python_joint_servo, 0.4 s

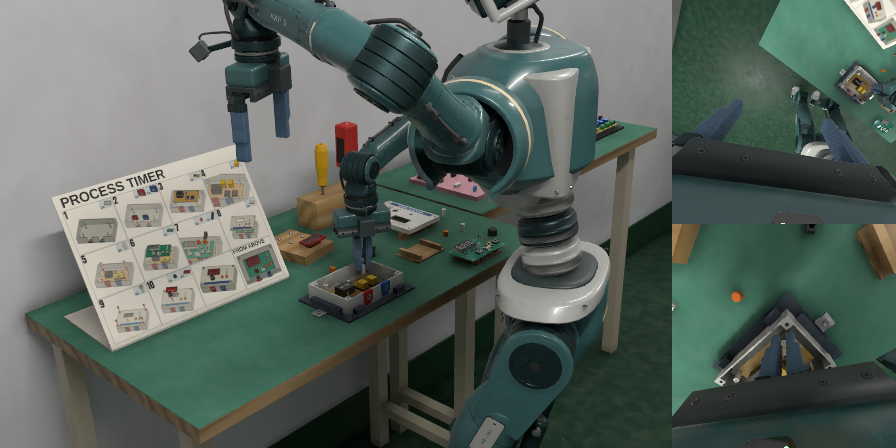R joints 62 32 -92 111 61 -83 133, 353 -86 42, 0 0 -100, -78 -62 -1, 7. L joints 1 121 25 113 129 -98 33, 321 345 438, 0 0 -100, 0 -100 0, 110. Torso joints 448. Base. Camera -289 1429 818, 39 -84 -38, -91 -40 -4
right.servo_j([1.082, 0.562, -1.605, 1.946, 1.072, -1.451, 2.320])
right.gripper.move(0.007)
left.servo_j([0.023, 2.113, 0.430, 1.972, 2.251, -1.717, 0.569])
left.gripper.move(0.110)
torso.move(0.448)
base.move(0.000, 0.000, 0.000)

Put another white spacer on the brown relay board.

right.servo_j([1.068, 0.558, -1.612, 1.927, 1.057, -1.436, 2.312])
right.gripper.move(0.000)
left.servo_j([0.020, 2.114, 0.430, 1.970, 2.251, -1.716, 0.567])
